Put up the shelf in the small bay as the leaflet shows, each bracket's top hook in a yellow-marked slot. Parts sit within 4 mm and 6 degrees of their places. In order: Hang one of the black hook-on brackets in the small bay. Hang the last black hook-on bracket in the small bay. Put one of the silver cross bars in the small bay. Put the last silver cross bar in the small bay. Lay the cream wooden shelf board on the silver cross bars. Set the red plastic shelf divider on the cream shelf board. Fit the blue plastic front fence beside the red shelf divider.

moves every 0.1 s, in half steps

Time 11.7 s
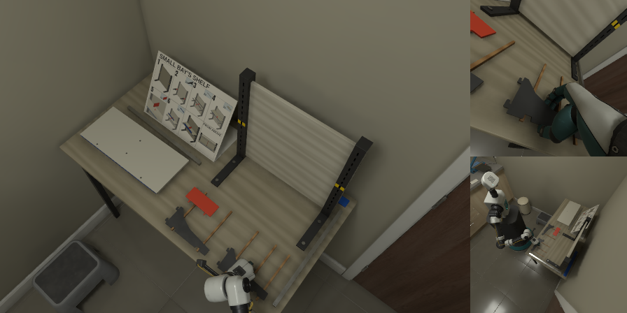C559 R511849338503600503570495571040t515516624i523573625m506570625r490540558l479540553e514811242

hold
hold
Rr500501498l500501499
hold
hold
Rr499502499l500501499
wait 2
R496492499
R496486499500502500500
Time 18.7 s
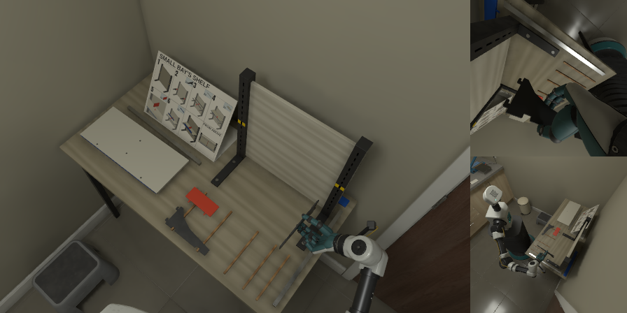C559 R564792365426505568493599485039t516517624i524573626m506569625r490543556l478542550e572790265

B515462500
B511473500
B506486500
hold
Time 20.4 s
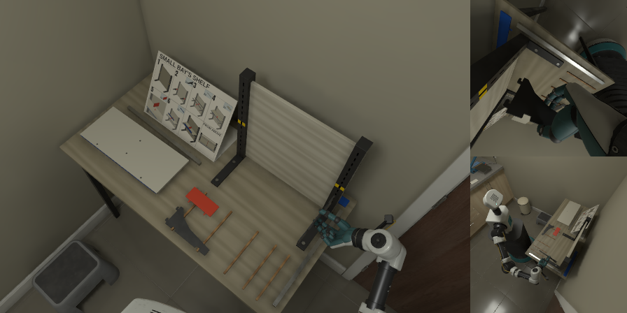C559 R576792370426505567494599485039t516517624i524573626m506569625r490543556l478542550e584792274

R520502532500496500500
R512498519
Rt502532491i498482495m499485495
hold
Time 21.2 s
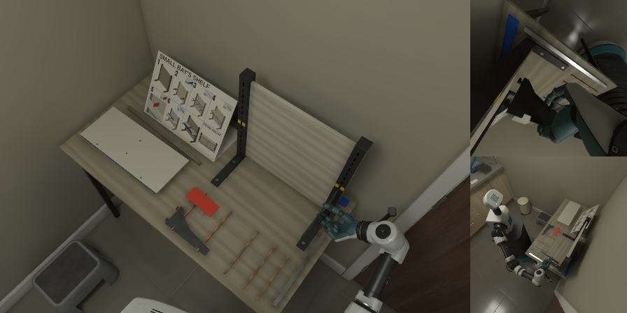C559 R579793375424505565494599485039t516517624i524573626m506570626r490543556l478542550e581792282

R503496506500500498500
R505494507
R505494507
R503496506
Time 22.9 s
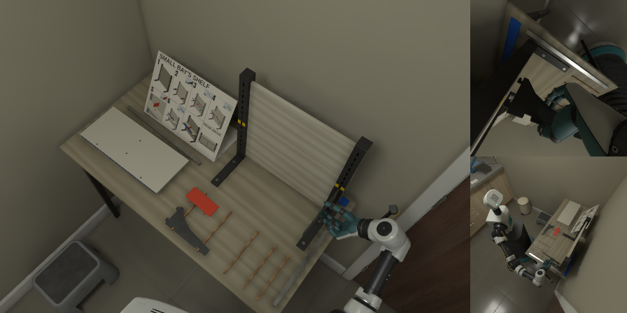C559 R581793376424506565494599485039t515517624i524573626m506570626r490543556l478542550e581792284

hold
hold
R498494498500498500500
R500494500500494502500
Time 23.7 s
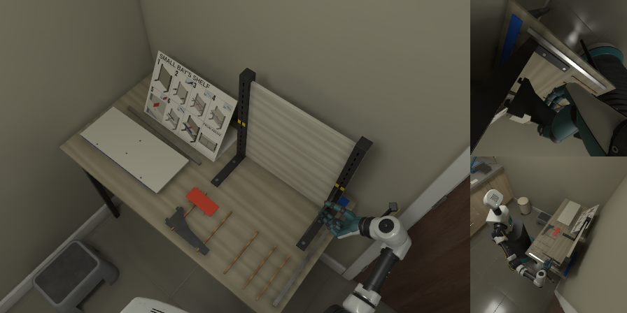C559 R581793377422505562494599485039t515517624i524573626m506570626r490543556l478542550e580791287

R500494502
R500496502
R500496502
hold
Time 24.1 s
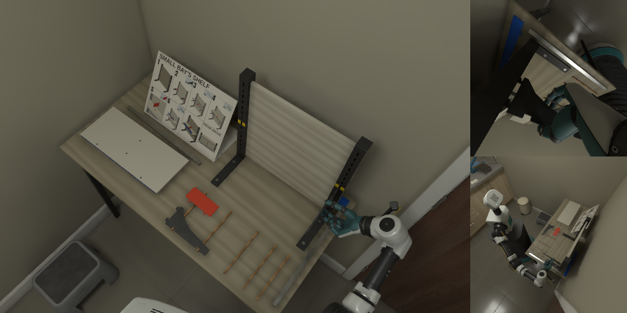C559 R582793378422505562494599485039t515517624i524573626m506570626r490543556l478542550e579790288

R498494502
R500494502
R502494504
R502496504
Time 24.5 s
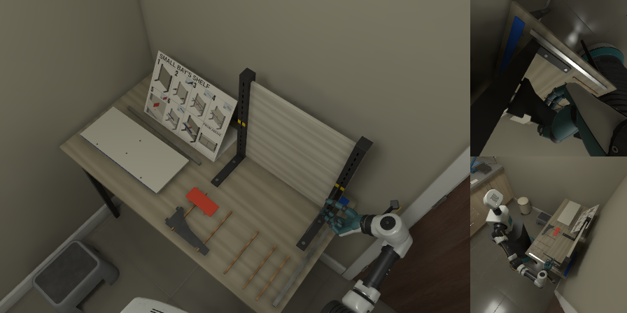C559 R583793379422505562494599484039t515517624i524573626m506570626r490543556l478542550e579790290

R502496504
R502494504
hold
hold
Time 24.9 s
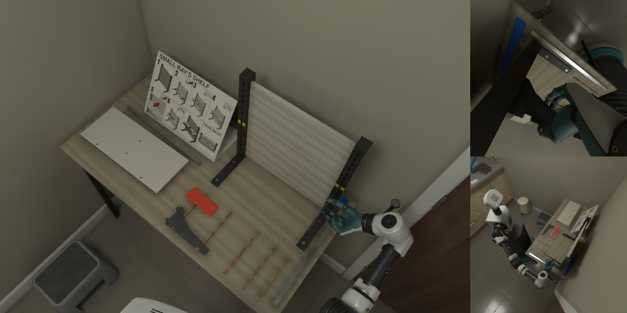C559 R583793380422505562494599484039t515517624i524573626m506570626r490543556l478542550e579789291

R498496498
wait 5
R498496498
R498500498
R498504498
R498506498
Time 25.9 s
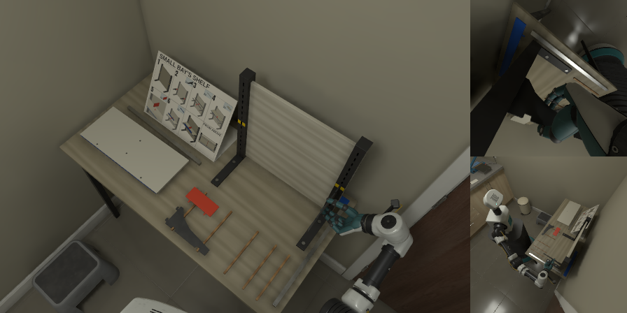C559 R583794380422505562494599484039t515517624i524573626m506570626r490543556l478542550e579789291

R496506499
R496506499
R498508498
R498508498
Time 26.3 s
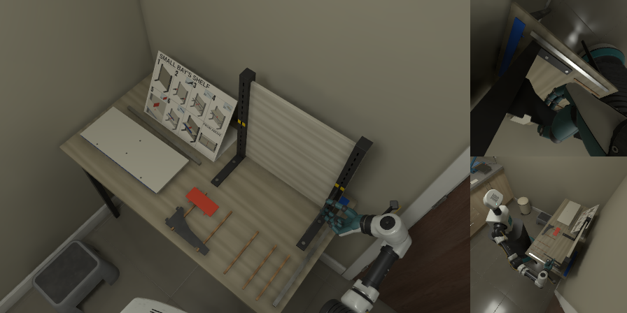C559 R583795380422505562494599485039t515516624i524573625m506569626r490543556l478542550e579790291

R498508498
R498508498
R498496498500500500500i499485496m500488495
hold
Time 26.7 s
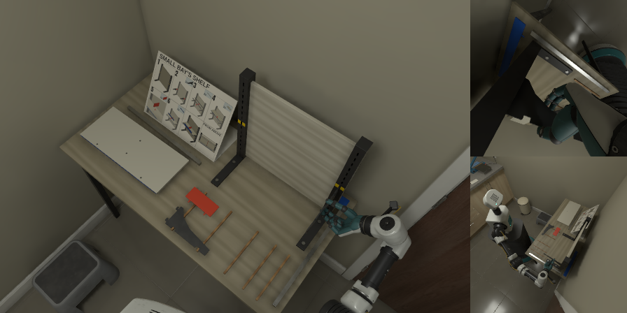C559 R583796380422504562494599485039t515514624i524570625m506567625r490543556l478542550e578790290

hold
Rt504535491
hold
hold
R498496498
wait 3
Rt503533492i498485496
Rt501516498i499493499m499494498
Rt500499500i500501500m500501500
Rt500498500i500502500m500502500
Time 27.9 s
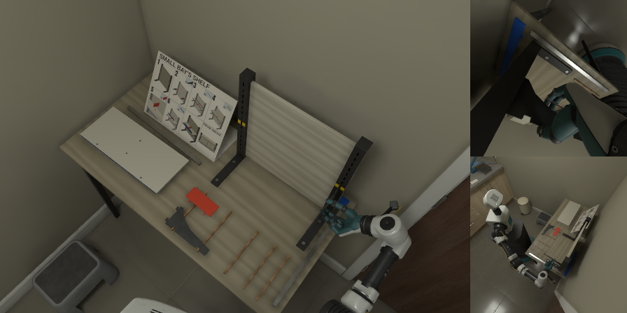C559 R583796380422504562494599485041t515514624i524572625m506569625r490543556l478542550e579790290

Rt500496500i500504500m500504500
Rt500491500i500512500m500516500r500498502l501499502
Rt500489500i500515500m500518500r500499504l500499503
Rt500495500i500511500r500498507l501498506
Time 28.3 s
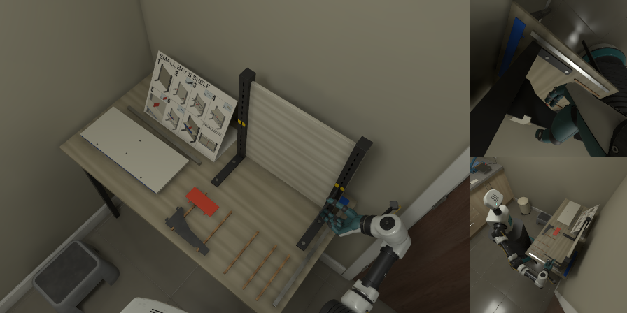C559 R583796380422504562494599485062t515505625i524583625m507582626r490542557l478541552e579790290

Ri500504500m500505500l500499503
Rt500503500m500501500r500500504l501498504
Rr500500502l501499503
R507496489r500500502
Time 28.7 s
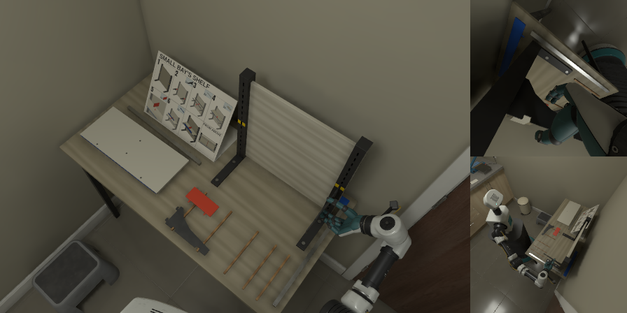C559 R583796380422504562494599485067t515506624i524587625m507588626r490541563l479539557e579790290

R523496477r500500502
R538494465r500500502l500500502
R543494460l500500501
R528490452494502499500r500499501
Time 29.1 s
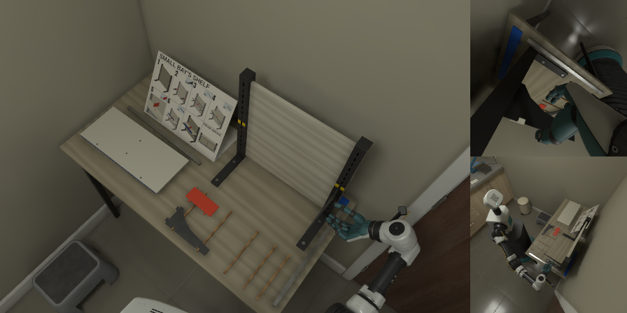C559 R589795375422504562494599485066t515506624i524587625m507587626r490541565l479539559e581788287

R502486437486504500500
R461478426476504499500
R422472425468502500500
R397468432462500499500
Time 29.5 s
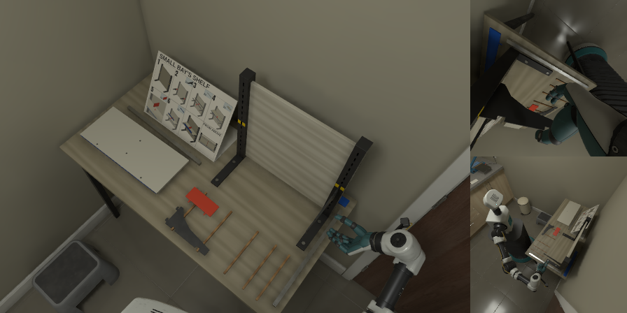C559 R585793361424514563494595471066t515506624i524587625m507587626r490540566l479539559e586787273

R388468440459502497500
R382478458465508492500
R375492481472516485500
R378516509483526478500
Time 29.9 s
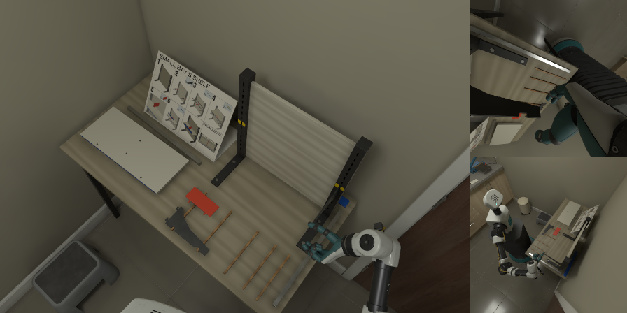C559 R565790353427531561495587451066t515506624i524587625m507587626r490540566l479539559e587787268

R385536533496536470500
R401548543506540469500
R415548543511540472500
R434542535511536478500
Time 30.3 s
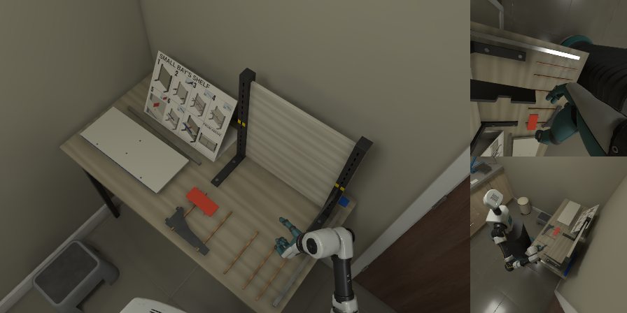C559 R543799361455545578500587450066t515506624i524587625m507587626r490540566l479539559e578801277

R449534525512530482500
R469520514509518489500
R485506506503508496500
hold
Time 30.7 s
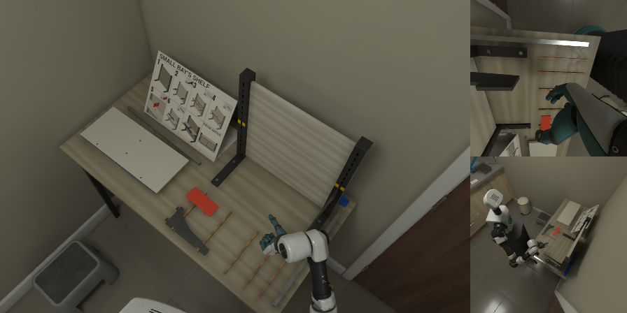C559 R536805365471543586500589455066t515506624i524587625m507587626r490540566l479539559e570810281

R498498498
hold
B500500501
R498496498 B501501507
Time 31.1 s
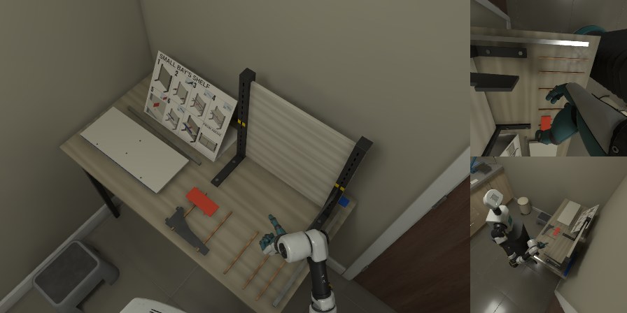C559 R536805365471543585500589455066t515506624i524587625m507587626r490540566l479539559e569810282

B502501517
B503502529
B503503541
B504504551
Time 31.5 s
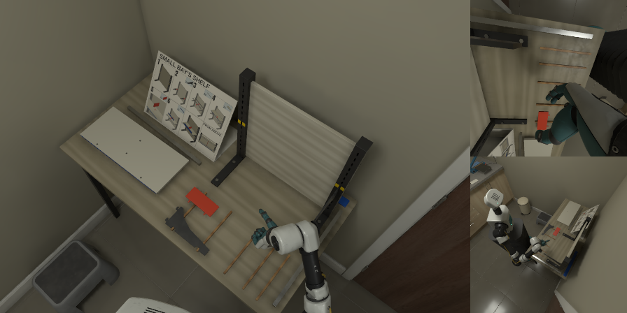C559 R529805370466543583503589455066t515506624i524587625m507587626r490540566l479539559e566810291

B505505560
B506506567
B507506573
B507506577
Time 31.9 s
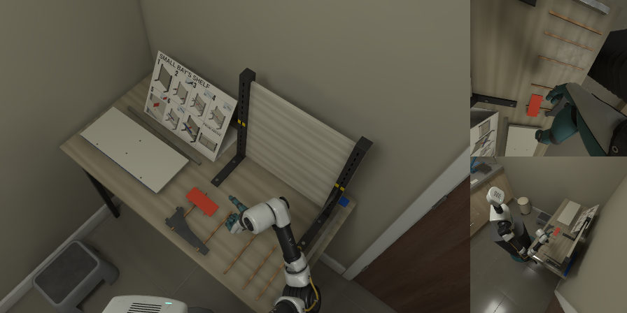C559 R501805384449543574512589457066t515506624i524587625m507587626r490540566l479539559e555810313

B507506580
B507507580
B507507578
B507506577
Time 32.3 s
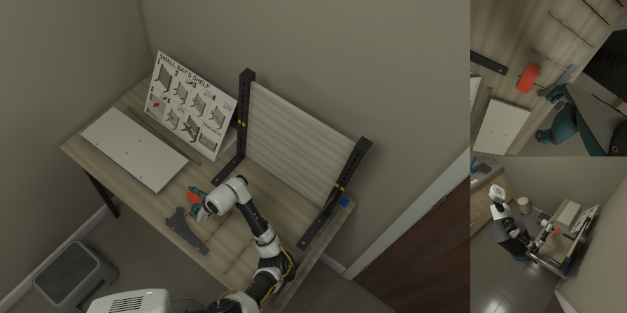C559 R472805392435543562521589460066t515506624i524587625m507587626r490540566l479539559e537810336

B506506571
B505505564
B505504555
B504503546
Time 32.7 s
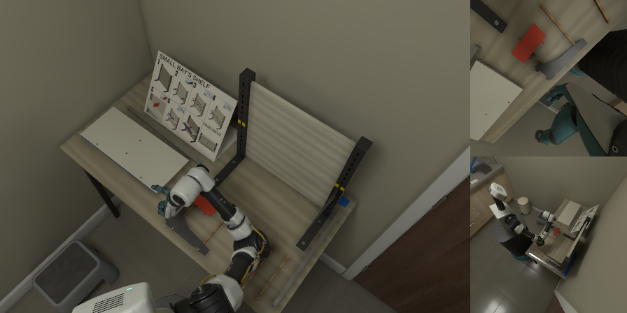C559 R439805393423543546529589466066t515506624i524587625m507587626r490540566l479539559e518810351

B503503535
B502502525
B502501513
hold
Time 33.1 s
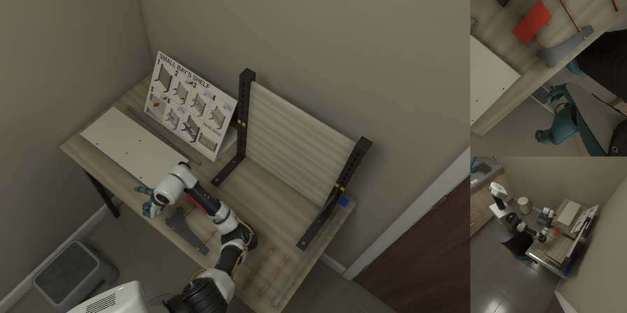C559 R427805392419543540532589468066t515506624i524587625m507587626r490540566l479539559e510810356

hold
hold
hold
hold
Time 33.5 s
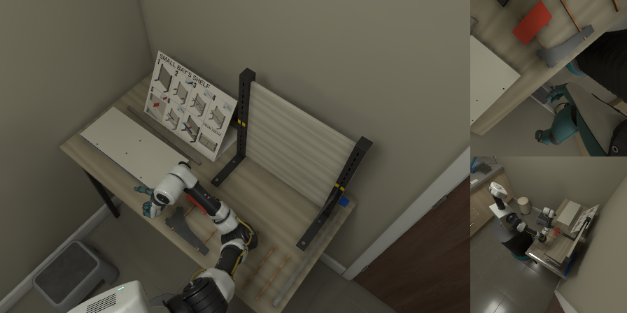C559 R428805392419543540532589468066t515506624i524587625m507587626r490540566l479539559e510810356

R502510500495502509500
R508526501490504519500
R516540500482508531500
R520546498478514537500
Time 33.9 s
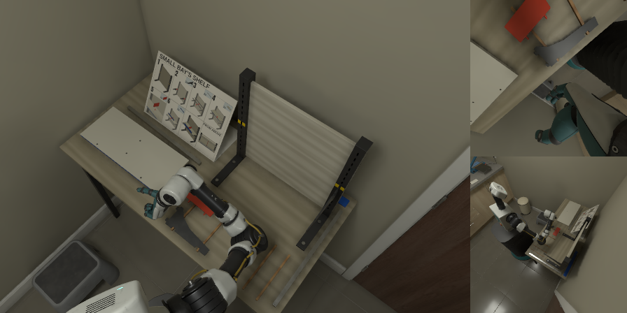C559 R429809392416536540521590461066t515506624i524587625m507587626r490540566l479539559e521807352

R519546494472524538500
R517544488470530536500
R512540482468534532500
R511536478467538528500
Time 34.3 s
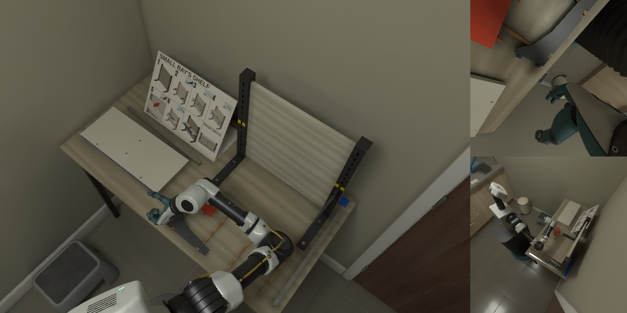C559 R432818392416525548494583445066t515506624i524587625m507587626r490540566l479539559e539800344

R509530477467540524500
R507526479466540518500
R505520479464540515500
R504516481461538509500
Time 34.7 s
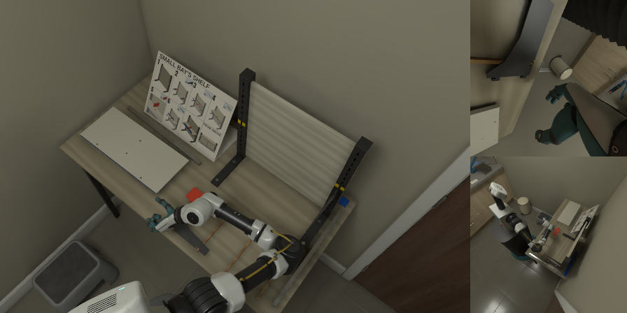C559 R435825388430528566461563433066t515506624i524587625m507587626r490540566l479539559e545796339

R504510481456538503500
R504506483453536498500
R508500485453532492500
R512496486452530488500
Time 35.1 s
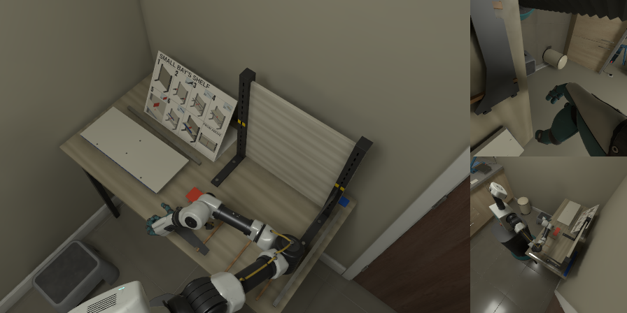C559 R437828385447549569444541428066t515506624i524587625m507587626r490540566l479539559e545796340

R519490488452528486500
R523488489452526484500
R527486489451524482500
R529484490451522480500
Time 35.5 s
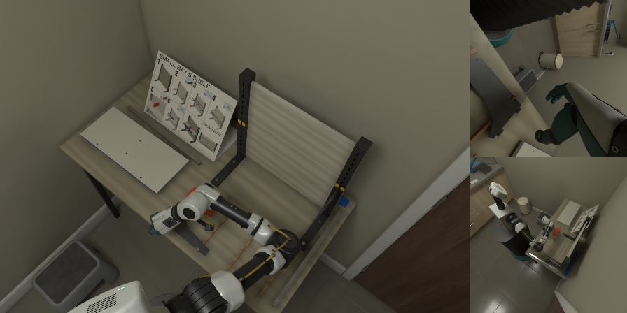C559 R443827382466576556434523428066t515506624i524587625m507587626r490540566l479539559e542795344

R533484492451520478500
R537486493449518478500
R540490495447516478500
R540496497449512478500
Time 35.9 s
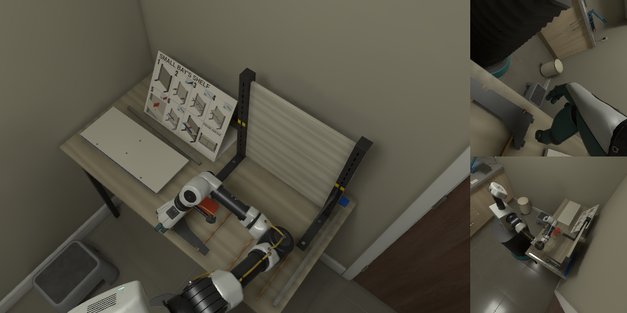C559 R450826380482593532428510431066t515506624i524587625m507587626r490540566l479539559e537798348

R538508499453508480500
R534522500458506483500
R524540499470504488500
R514552498483502494500
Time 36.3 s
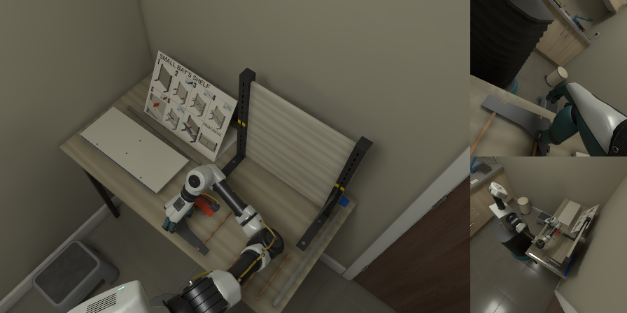C559 R458829379495600502425497434066t515506624i524587625m507587626r490540566l479539559e530805348

R506556497
R502550498500500498500
R500530496
hold
